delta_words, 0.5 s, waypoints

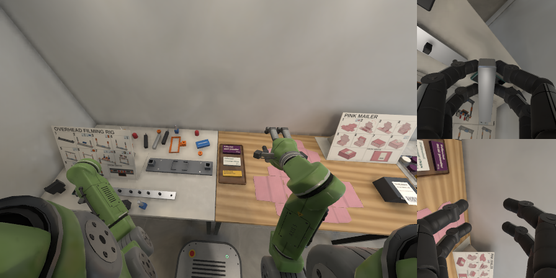R 225 413 334, 6 50 86, 1 -86 50, 45, tips 18 -31 146, 18 30 146, -18 30 146, -18 -30 146. L -538 700 240, -43 90 0, -66 -31 -68, 16, tips 18 16 145, 18 -16 145, -18 -16 145, -18 16 146. Base. Camera 1613, 0 77 64, 100 0 0

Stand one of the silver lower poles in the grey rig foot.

R right 1 tipaway 0t500500500i500500500m500500500r500500500 L right 80 up 49 away 4 tipnear 16 cw 28 tipleft 13 close 15t500479490i500532483m500532482r500467481 B500500500
